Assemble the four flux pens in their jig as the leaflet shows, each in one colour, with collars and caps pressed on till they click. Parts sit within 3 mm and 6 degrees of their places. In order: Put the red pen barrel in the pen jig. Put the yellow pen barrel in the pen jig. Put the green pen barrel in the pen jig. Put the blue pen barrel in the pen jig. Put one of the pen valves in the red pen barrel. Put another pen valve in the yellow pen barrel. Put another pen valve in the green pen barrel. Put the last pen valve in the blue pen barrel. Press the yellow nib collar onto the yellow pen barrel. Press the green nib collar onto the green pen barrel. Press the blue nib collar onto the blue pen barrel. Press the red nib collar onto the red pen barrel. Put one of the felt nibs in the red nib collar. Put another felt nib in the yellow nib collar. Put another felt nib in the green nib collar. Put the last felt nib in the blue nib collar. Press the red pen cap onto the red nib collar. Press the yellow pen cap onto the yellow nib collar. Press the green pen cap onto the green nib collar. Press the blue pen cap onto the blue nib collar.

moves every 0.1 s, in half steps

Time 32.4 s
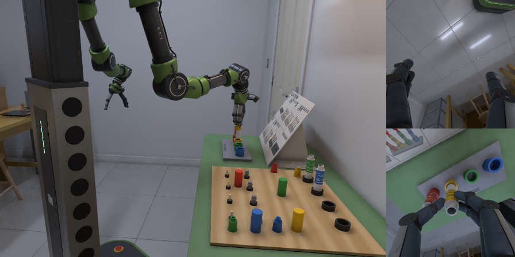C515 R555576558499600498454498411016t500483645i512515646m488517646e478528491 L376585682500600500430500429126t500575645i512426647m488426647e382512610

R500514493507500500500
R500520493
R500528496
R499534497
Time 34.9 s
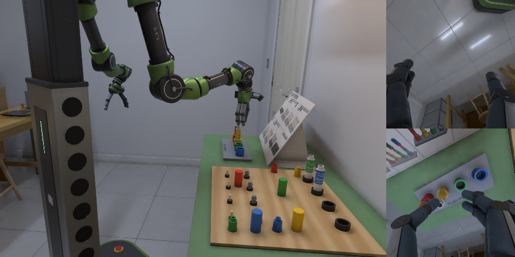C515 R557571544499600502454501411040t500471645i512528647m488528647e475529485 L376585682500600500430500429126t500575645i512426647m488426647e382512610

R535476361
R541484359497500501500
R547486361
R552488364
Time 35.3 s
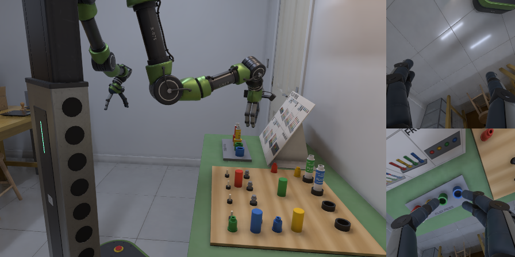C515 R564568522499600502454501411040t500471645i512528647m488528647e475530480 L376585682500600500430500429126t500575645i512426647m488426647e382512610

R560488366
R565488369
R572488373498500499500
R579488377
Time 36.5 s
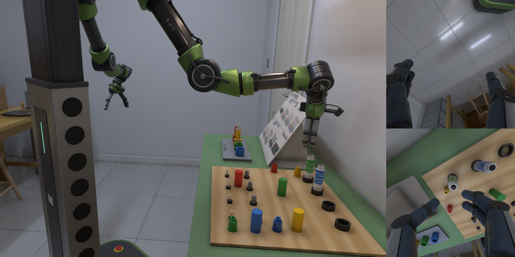C515 R602572469499600501454500411040t500471645i512528647m488528647e509516466 L376585682500600500430500429126t500575645i512426647m488426647e382512610

R510532487
hold
hold
R498500499
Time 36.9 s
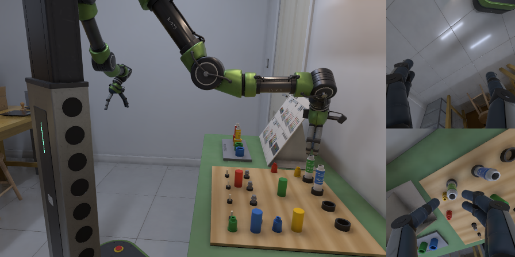C515 R603576467499600501454500411040t500471645i512528647m488528647e510514465 L376585682500600500430500429126t500575645i512426647m488426647e382512610

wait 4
R497498501
hold
R497498501
R497498501
hold
hold
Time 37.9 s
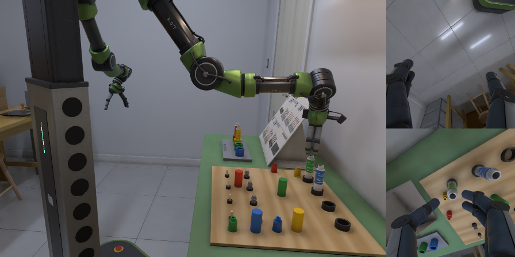C515 R603576468500600500454500411040t500471645i512528647m488528647e510515465 L376585682500600500430500429126t500575645i512426647m488426647e382512610

R497514498t500503501i500495500m500496500
R496530495t500504501m500495500
R496546495t500504500i500495500m500495500
R498552496t500506500i500495500m500495500
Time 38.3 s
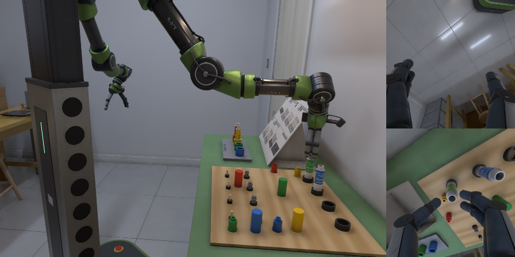C515 R603580467500600500454500411033t500474646i512524647m488524647e510515465 L376585682500600500430500429126t500575645i512426647m488426647e382512610

R498546499t500506500i500495500m500495500
R498536499t500505500i500495500m500495500
Rt500505500i500495500m500495500
Rt500506500i500495500m500495500
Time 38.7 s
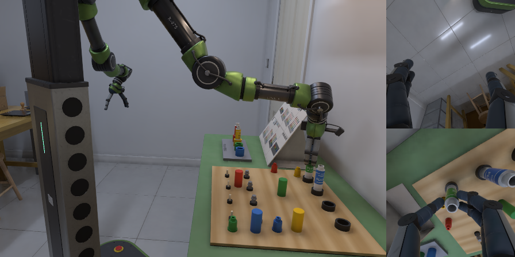C515 R603587467500600500454500411021t500480646i512518647m488518647e511514465 L376585682500600500430500429126t500575645i512426647m488426647e382512610

Ri500495500m500495500
Rt500502499i500498499m500499499
Rt500505497i500495498m500496498
R498502499t500510496i500492497m500493497
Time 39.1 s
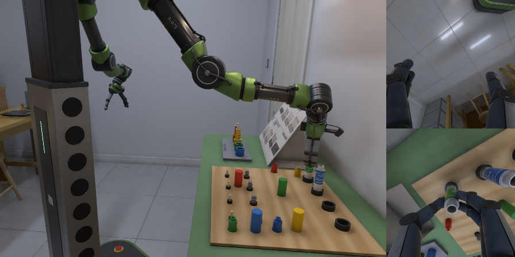C515 R603587467500600500454500411017t500483645i512517647m488517646e511514465 L376585682500600500430500429126t500575645i512426647m488426647e382512610

Rt500511496i500491497m500492497
hold
R498488499
R498466499
R486440508
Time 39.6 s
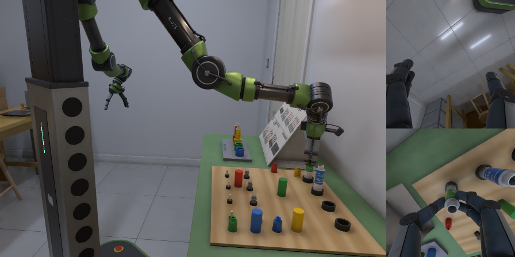C515 R603586467500600500454500411016t500483645i512517647m488517646e511514465 L376585682500600500430500429126t500575645i512426647m488426647e382512610

R465416524
R437414544
R411430566
R394454582
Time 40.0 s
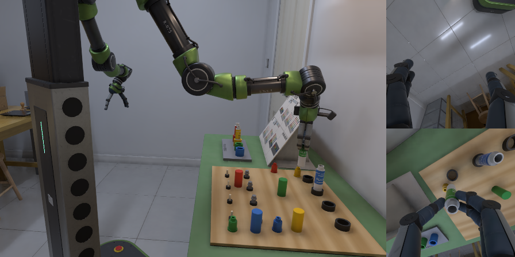C515 R595573473500600500454500411016t500483645i512517647m488517646e501520468 L376585682500600500430500429126t500575645i512426647m488426647e382512610

R387474594499500502500
R390486600
R394492607
R402494612
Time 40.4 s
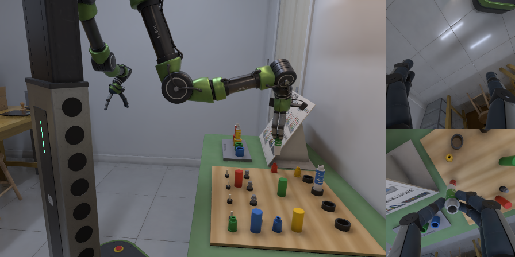C515 R577570489500600499454500411016t500483645i512517647m488517646e484528474 L376585682500600500430500429126t500575645i512426647m488426647e382512610

R410494619
R420494625
R429496630
R437498635
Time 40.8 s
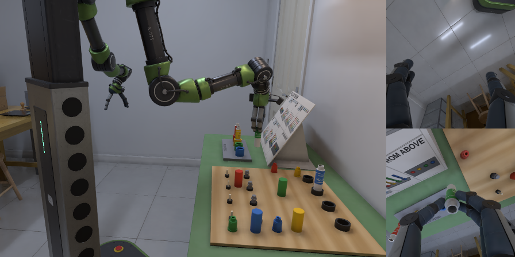C515 R564569510500600499454499411016t500483645i512517647m488517646e473530478 L376585682500600500430500429126t500575645i512426647m488426647e382512610

R445502637
R452510634
R459520626502500501500
R468528602
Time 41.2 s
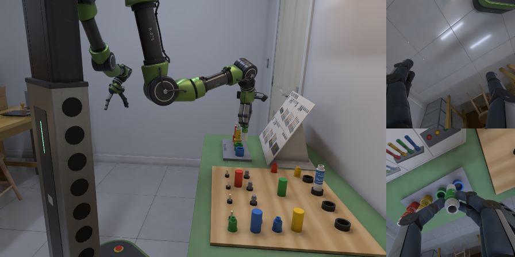C515 R556571532499600499454499411016t500483645i512517647m488517646e471530481 L376585682500600500429500429126t500575645i512426647m488426647e382512610

R478534569
R488528537
R495518516
hold
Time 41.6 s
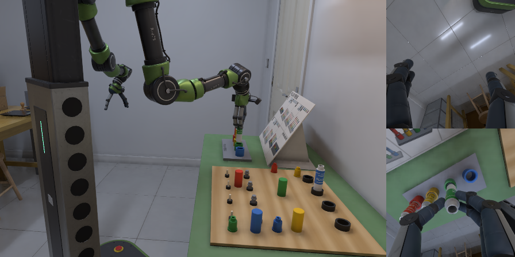C515 R553576541499600499454499411016t500483645i512517647m488517646e471530483 L376585682500600500429500429126t500575645i512426647m488426647e382512610

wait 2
R499498497
hold
R499500497
R501502498498500499500
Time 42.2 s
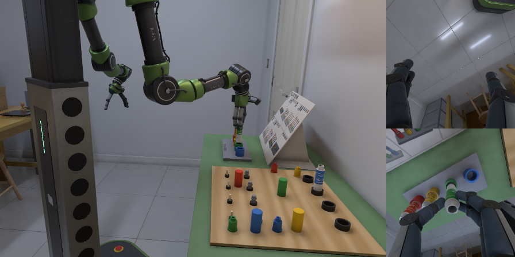C515 R553576541499600500454499411016t500483645i512517647m488517646e471530483 L376585682500600500430500429126t500575645i512426647m488426647e382512610

R500508500
R500514500
R498522499
R499530497
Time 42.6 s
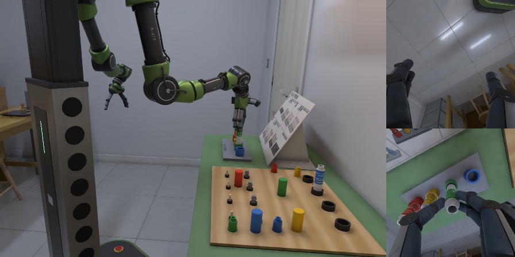C515 R553579541499600499454498411016t500483645i512517647m488517646e471530483 L376585682500600500430500429126t500575645i512426647m488426647e382512610

R499536497
R499538497
R499532497
R499520497501500498500
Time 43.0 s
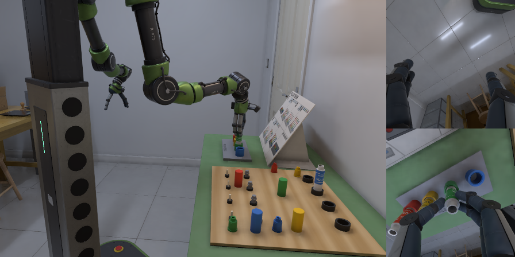C515 R553584541499600499454498411016t500483645i512517647m488517646e471530483 L376585682500600500430500429126t500575645i512426647m488426647e382512610

hold
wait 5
R500500496
hold
hold
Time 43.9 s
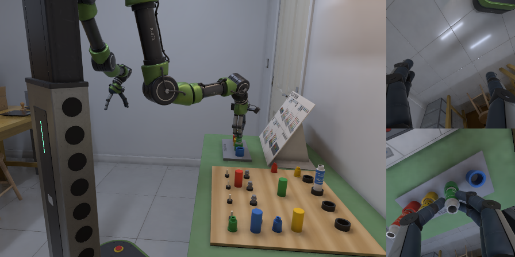C515 R553585541500600499454499411016t500483645i512517647m488517646e470530482 L376585682500600500430500429126t500575645i512426647m488426647e382512610

Rt500509497i500490497
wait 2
R499502497t500505498i500495498m500496499
R499504497t500501500i500501500m500500501
Rt500499500i500502500m500502500
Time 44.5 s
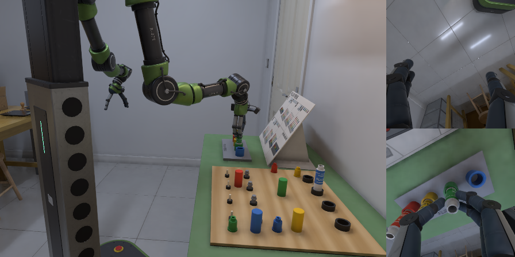C515 R553586541500600499454499411018t500483645i512518647m488518647e470530482 L376585682500600500430500429126t500575645i512426647m488426647e382512610

Rt500497500i500503500m500503500
Rt500496500i500503500m500504499
Rt500492500i500508500m500508500
R501492498t500491500i500509500m500508500
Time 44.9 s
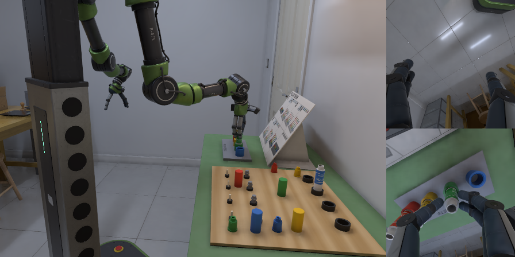C515 R553586541500600499454499411029t500477645i512523647m488523646e470530482 L376585682500600500430500429126t500575645i512426647m488426647e382512610

R499480497
R502452492t500496500
R508430482t500498500m500502500
R526430448
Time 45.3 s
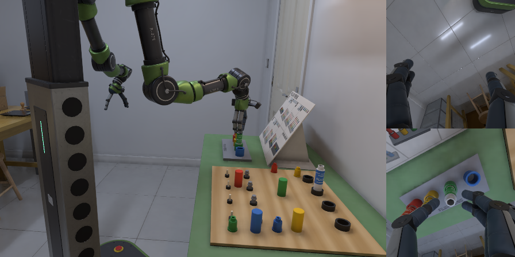C515 R554578540500600499454499411040t500471645i512528647m488528647e470530482 L376585682500600500430500429126t500575645i512426647m488426647e382512610

R543448414
R555470386
R561486376
R562494370
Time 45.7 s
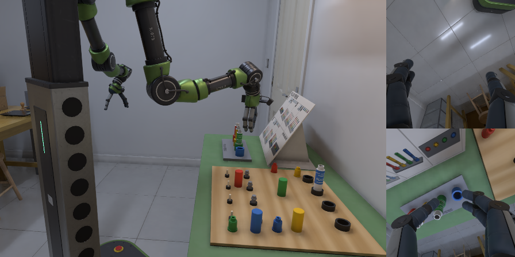C515 R563573523500600499454500411040t500471645i512528647m488528647e473530480 L376585682500600500430500429126t500575645i512426647m488426647e382512610

R562498370
R562500370
R564500371500500500500
R564502371
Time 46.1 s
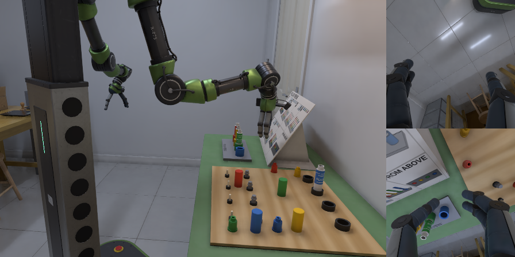C515 R573573502500600500454500411040t500471645i512528647m488528647e479529477 L376585682500600500430500429126t500575645i512426647m488426647e382512610

R562502370
R562502370
R562500370
R562500370
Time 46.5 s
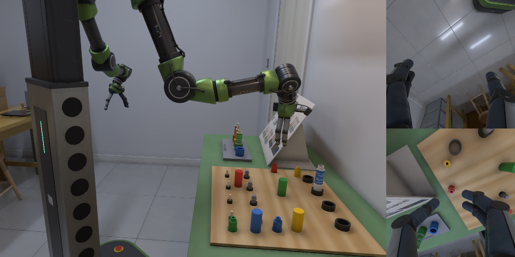C515 R584574481500600500454500411040t500471645i512528647m488528647e489526472 L376585682500600500430500429126t500575645i512426647m488426647e382512610

R562500370
R561500371
R563502372
R560506378500500500500
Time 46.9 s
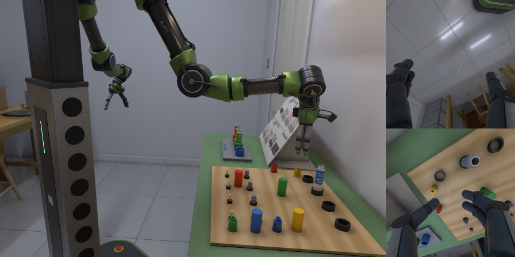C515 R594575460500600500454500411040t500471645i512528647m488528647e500520465 L376585682500600500430500429126t500575645i512426647m488426647e382512610

R554510388
R540512412
R526514439
R513510466
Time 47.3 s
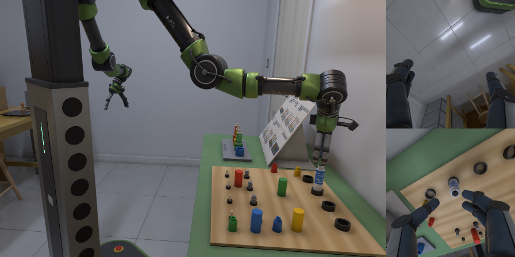C515 R601577446499600500454500411040t500471645i512528647m488528647e511513457 L376585682500600500430500429126t500575645i512426647m488426647e382512610

hold
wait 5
R497498501
hold
hold
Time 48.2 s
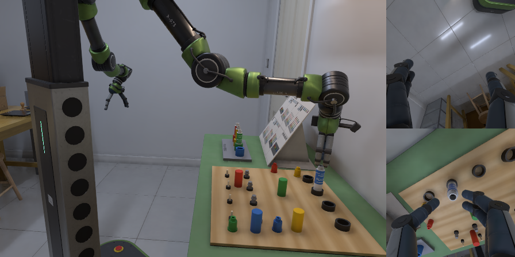C515 R601577445500600500454500411040t500471645i512528647m488528647e512512456 L376585682500600500430500429126t500575645i512426647m488426647e382512610

R497498501
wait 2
R497512498t500505500i500494500m500495500
R496526495
R496542495i500494500m500495500
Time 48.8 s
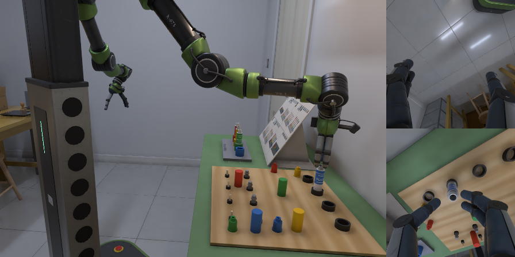C515 R601579445500600500454500411034t500474645i512525647m488525647e512512456 L376585682500600500430500429126t500575645i512426647m488426647e382512610

R498548496t500505500i500494500m500495500
R498544496t500505500i500494500m500495500
R499534497i500494500m500495500
Rt500505500i500494500m500495500
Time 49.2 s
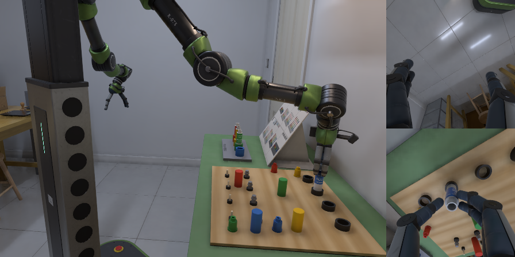C515 R601586445499600500454500411023t500479645i512518647m488520647e513510455 L376585682500600500430500429126t500575645i512426647m488426647e382512610

R498508499t500505500i500494499m500495500
Ri500494499m500495500
Rt500502499i500497499m500499499
Rt500506497i500495498m500496498
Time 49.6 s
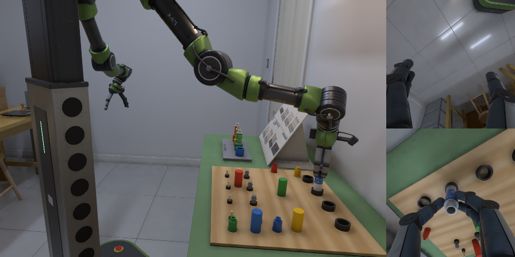C515 R601587445500600500454500411018t500481646i512515647m488517647e514510455 L376585682500600500430500429126t500575645i512426647m488426647e382512610

Rt500510496i500492497m500493497
R497488501t500511496m500492497
R497468501i500492497
R487448518t500509497
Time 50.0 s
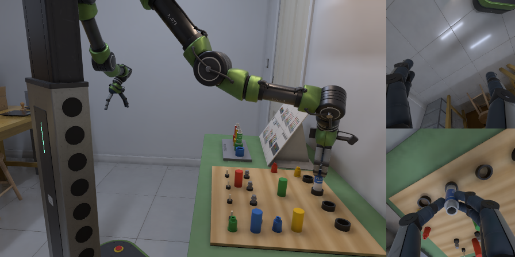C515 R601586445500600500454500411016t500483645i512515647m488517646e513511456 L376585682500600500430500429126t500575645i512426647m488426647e382512610

R467438548i500491497
R447442583
R431454606
R423468620
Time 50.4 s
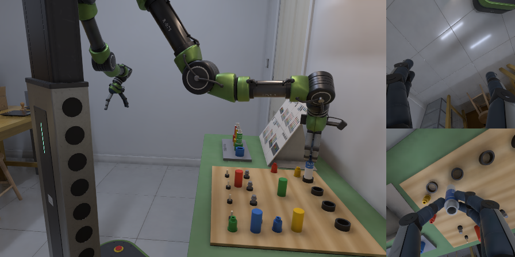C515 R595577456500600500454500411016t500483645i512515647m488517646e503519462 L376585682500600500430500429126t500575645i512426647m488426647e382512610

R420478625
R420482625
R420484625
R421484623
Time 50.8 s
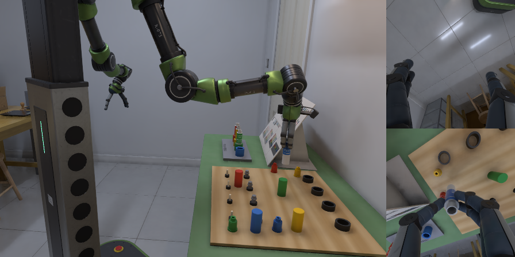C515 R582574476500600499454499411016t500483645i512515647m488517646e489526471 L376585682500600500430500429126t500575645i512426647m488426647e382512610

R421486623
R420486625
R420486625
R420488625
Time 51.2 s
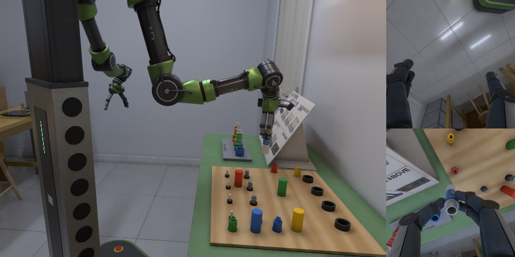C515 R569572497500600499454499411016t500483645i512515647m488517646e476530476 L376585682500600500430500429126t500575645i512426647m488426647e382512610

R421490623
R423500620
R428512611
R443522589
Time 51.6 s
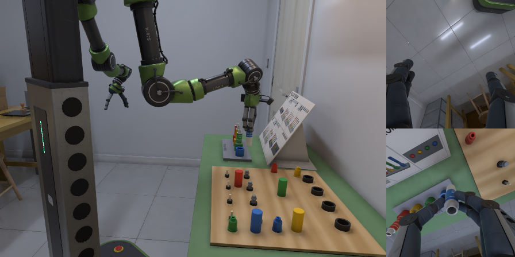C515 R557571517500600499454499411016t500483645i512515647m488517646e467531477 L376585682500600500430500429126t500575645i512426647m488426647e382512610

R460530560
R479526532502500501500
R488518512
R496508502
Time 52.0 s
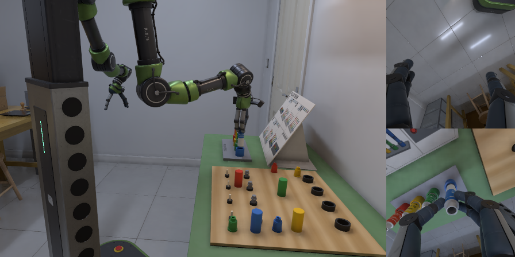C515 R552576525499600499454499411016t500483645i512515647m488517646e465531477 L376585682500600500429500429126t500575645i512426647m488426647e382512610

hold
hold
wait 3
R500500496
hold
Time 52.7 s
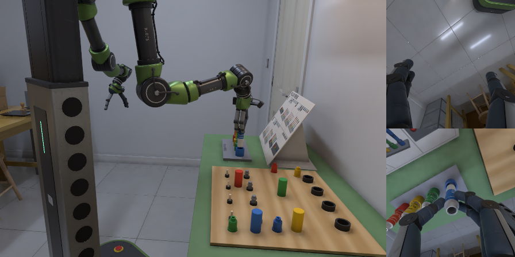C515 R552576525499600500454499411016t500483645i512515647m488517646e465531477 L376585682500600500430500429126t500575645i512426647m488426647e382512610

R500500496
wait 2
R501502498
R501504498
R501510498499500502500
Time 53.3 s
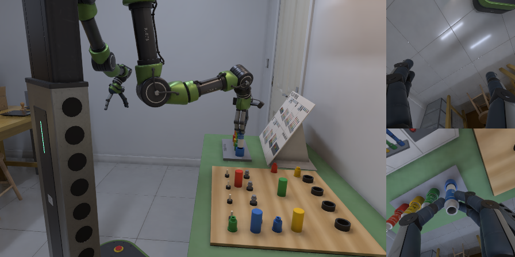C515 R552576525499600500454499411016t500483645i512515647m488517646e465531477 L376585682500600500430500429126t500575645i512426647m488426647e382512610

R499518497
R499528497
R499534497500500500500
R499538497
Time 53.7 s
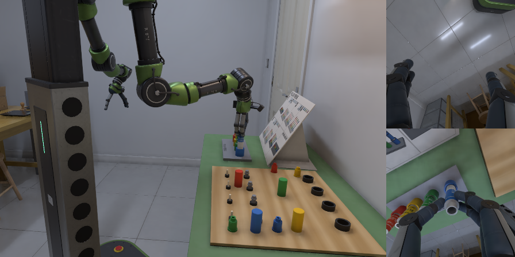C515 R552580525498600499454498411016t500483645i512515647m488517646e465531478 L376585682500600500430500429126t500575645i512426647m488426647e382512610

R499538497
R499526497
hold
hold
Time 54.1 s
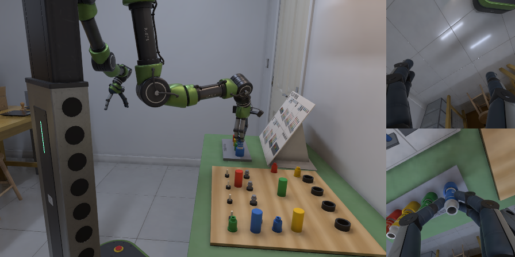C515 R552585525499600499454499411016t500483645i512515647m488517646e464531477 L376585682500600500430500429126t500575645i512426647m488426647e382512610

hold
hold
R498504499t500505499i500496499m500496499
R498506499t500499500i500499500m500499500
Rt500499500i500501500m500502500
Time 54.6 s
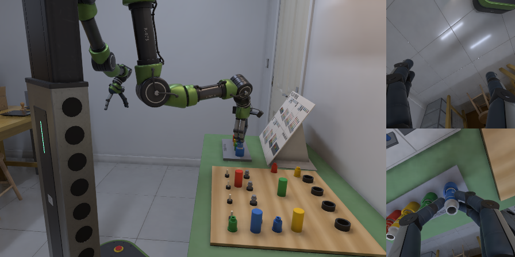C515 R552586525499600499454499411017t500482645i512515647m488517646e464531477 L376585682500600500430500429126t500575645i512426647m488426647e382512610

Rt500497500i500503500m500503500
Rt500497500i500504500m500504500
Rt500497500i500504500m500504500
R501494498i500505500m500502500
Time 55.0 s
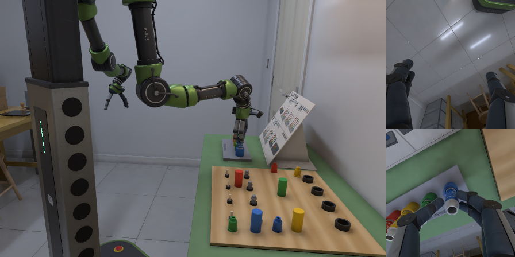C515 R552586525499600499454499411024t500479645i512519647m488521646e464531477 L376585682500600500430500429126t500575645i512426647m488426647e382512610

R501482498m500501500
R500452496t500499500m500501500
R500426488t500499500
R498420460
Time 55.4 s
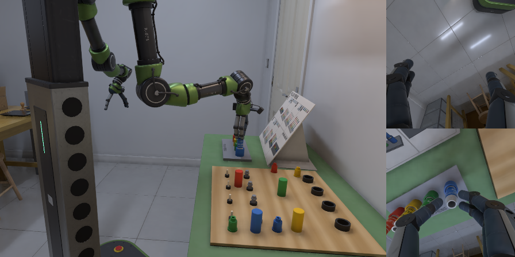C515 R552580524499600499454499411028t500477645i512522647m488522646e464531477 L376585682500600500430500429126t500575645i512426647m488426647e382512610

R496432424t500499500
R494464392500500500500
R493494373
R491520365500500500500
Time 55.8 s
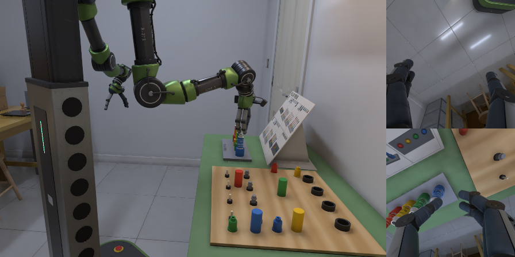C515 R551573510499600500454499411029t500476645i512522647m488522646e461532475 L376585682500600500430500429126t500575645i512426647m488426647e382512610

R493534366
R492540368
R492544370
R492546375500500500500
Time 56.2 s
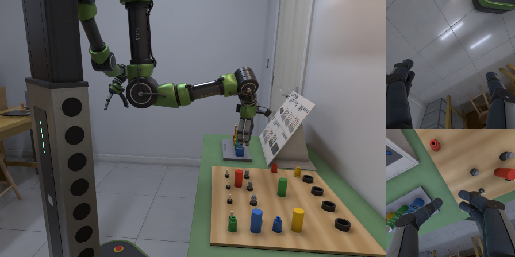C515 R550578489499600500454500411029t500476645i512522647m488522646e457532474 L376585682500600500430500429126t500575645i512426647m488426647e382512610

R492546387
R493540413
R495532441
R499520467498500499500
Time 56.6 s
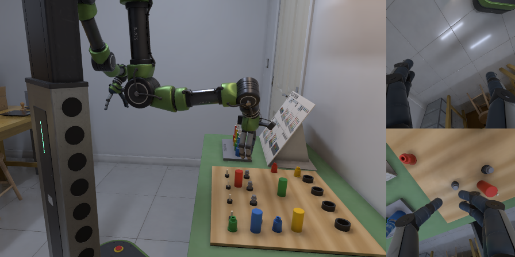C515 R549585473499600501454500411029t500476645i512522647m488522646e457532474 L376585682500600500430500429126t500575645i512426647m488426647e382512610

hold
hold
hold
hold
R498516499t500505500i500494499m500495500
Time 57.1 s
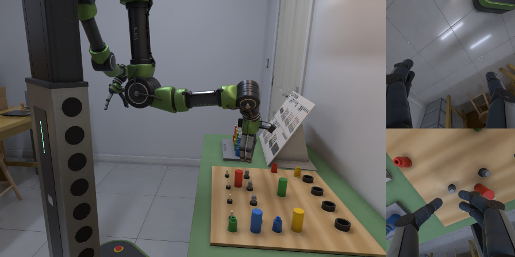C515 R549587472500600500454500411029t500476645i512522647m488522646e457532474 L376585682500600500430500429126t500575645i512426647m488426647e382512610

R497534498
R497554498i500494500m500495500
R498560499t500505500i500495500m500495500
R499554497t500505500i500496500m500495500
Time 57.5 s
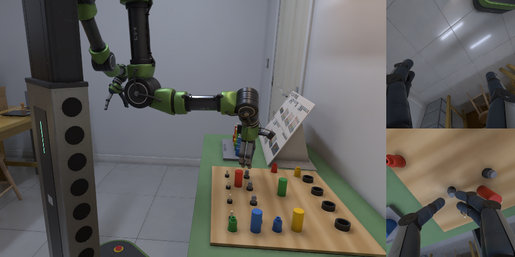C515 R549594472499600500454500411018t500482645i512516647m488517647e457532474 L376585682500600500430500429126t500575645i512426647m488426647e382512610

R499542497i500495500m500495500
R499526497t500505500i500495500m500495500
Rt500505500i500495500m500495500
Ri500495500m500495500
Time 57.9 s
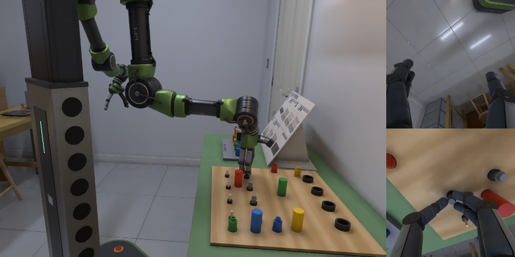C515 R549599472500600500454500411006t500488645i512511647m488511647e458532474 L376585682500600500430500429126t500575645i512426647m488426647e382512610

Rt500499500i500495500m500495500
Rt500499500i500494500m500495500
Rt500502499i500498499m500499499
R499490502t500506498i500497498m500497498
